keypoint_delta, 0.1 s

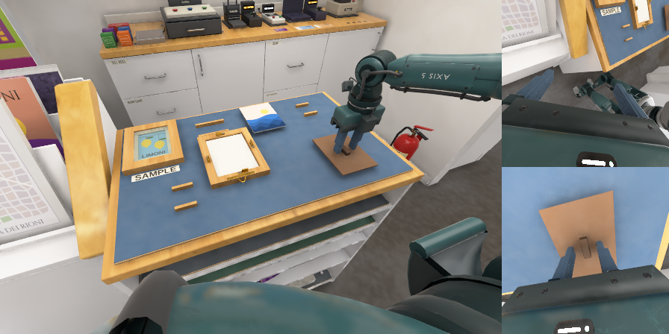R 258 397 462, 0 100 -1, 94 0 34, 40. L -487 256 121, 45 81 38, 89 -36 -28, 110. Base. Head -20 46. Camera 440, 0 72 70, 100 0 0

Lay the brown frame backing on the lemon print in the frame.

R500505500 L500500500
